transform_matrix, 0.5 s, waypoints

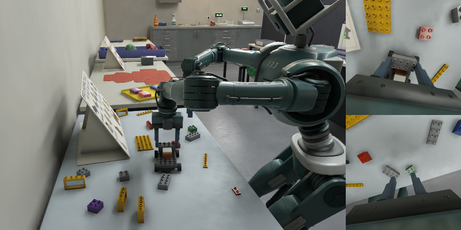R 404 -150 101, -1 0 -100, 20 -98 0, 40. L 469 77 57, 3 0 -100, -98 -20 -2, 62. Base. Camera 309 1005 533, 14 -92 -36, -99 -15 0
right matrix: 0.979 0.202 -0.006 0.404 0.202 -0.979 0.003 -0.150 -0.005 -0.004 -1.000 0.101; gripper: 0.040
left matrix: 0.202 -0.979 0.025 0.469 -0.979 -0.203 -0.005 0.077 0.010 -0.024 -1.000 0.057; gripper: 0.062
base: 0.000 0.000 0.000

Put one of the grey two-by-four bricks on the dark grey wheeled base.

right matrix: 0.979 0.202 -0.008 0.405 0.202 -0.979 0.003 -0.150 -0.007 -0.005 -1.000 0.100
left matrix: 0.202 -0.979 0.018 0.469 -0.979 -0.203 -0.010 0.078 0.014 -0.016 -1.000 0.037; gripper: 0.052
